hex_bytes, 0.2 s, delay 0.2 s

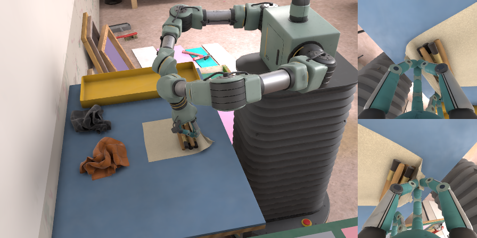R -16 896 1182, 31 95 5, 94 -32 15, 3, tips 0 -3 147, 9 8 147, -11 7 142. L 9 895 1038, 31 95 5, -94 32 -16, 0, tips 0 8 146, 6 -4 147, -7 -4 147. Base. Camera 961, -3 62 78, 100 5 0

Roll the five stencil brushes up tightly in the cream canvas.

800800800800800800F85800800800800800800800800800800800800800800800FFD800800800800800800800800800800800800
